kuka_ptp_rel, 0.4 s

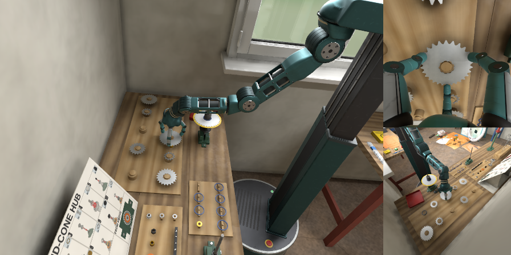R joints -17 33 52 -28 -54 -134, 599 111 46, 0 0 -100, -94 33 0, 95, tips 0 -55 153, 48 28 153, -50 29 152. Torso joints 728. Base. Camera 321 980 914, 15 -74 -66, -95 -29 11

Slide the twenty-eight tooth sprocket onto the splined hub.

PTP_REL {A1 -0.03, A2 -1.23, A3 6.10, A4 1.47, A5 -4.30, A6 -2.64}
GRIP(80.7)
